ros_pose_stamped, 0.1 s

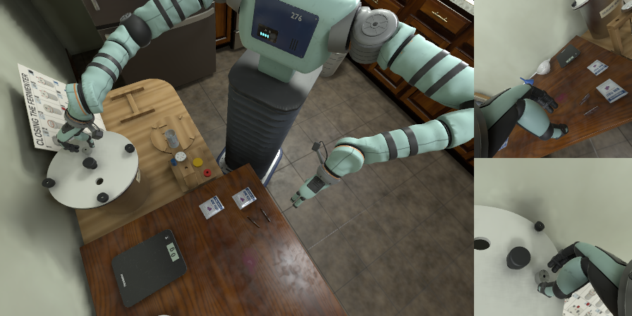R 634 -368 252, 2 0 -100, 75 -66 1, 30, tips 12 16 105, 17 60 106, 4 58 105. L 411 289 223, 0 0 -100, -97 26 0, 32, tips 13 -17 104, 17 -61 105, 3 -62 105. Base. Camera 696 170 868, -41 -16 -90, -50 87 7
right_pose: {position: {x: 0.6342, y: -0.3682, z: 0.2523}, orientation: {x: 0.912, y: 0.411, z: 0.007, w: 0.004}}
right_gripper: {position: 0.0302}
right_thumb: {thumb_x: 0.0119, thumb_y: 0.0161, thumb_z: 0.1045}
right_index: {index_x: 0.0166, index_y: 0.0597, index_z: 0.1059}
right_middle: {middle_x: 0.0036, middle_y: 0.0581, middle_z: 0.1051}
left_pose: {position: {x: 0.4111, y: 0.2886, z: 0.2227}, orientation: {x: 0.608, y: -0.794, z: 0.000, w: 0.002}}
left_gripper: {position: 0.0324}
left_thumb: {thumb_x: 0.0125, thumb_y: -0.0167, thumb_z: 0.1044}
left_index: {index_x: 0.0175, index_y: -0.0614, index_z: 0.1051}
left_middle: {middle_x: 0.0033, middle_y: -0.0621, middle_z: 0.1054}
base: {forward: 0.0000, left: 0.0000, turn_left: 0.000}

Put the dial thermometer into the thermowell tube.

right_pose: {position: {x: 0.6192, y: -0.3446, z: 0.2676}, orientation: {x: 0.904, y: 0.426, z: 0.007, w: 0.004}}
right_gripper: {position: 0.0573}
right_thumb: {thumb_x: 0.0129, thumb_y: 0.0021, thumb_z: 0.1045}
right_index: {index_x: 0.0176, index_y: 0.0747, index_z: 0.1049}
right_middle: {middle_x: 0.0036, middle_y: 0.0741, middle_z: 0.1051}
left_pose: {position: {x: 0.4109, y: 0.2888, z: 0.2227}, orientation: {x: 0.608, y: -0.794, z: 0.000, w: 0.002}}
left_gripper: {position: 0.0328}
left_thumb: {thumb_x: 0.0125, thumb_y: -0.0164, thumb_z: 0.1037}
left_index: {index_x: 0.0174, index_y: -0.0613, index_z: 0.1050}
left_middle: {middle_x: 0.0033, middle_y: -0.0623, middle_z: 0.1054}
base: {forward: 0.0002, left: 0.0001, turn_left: -0.001}
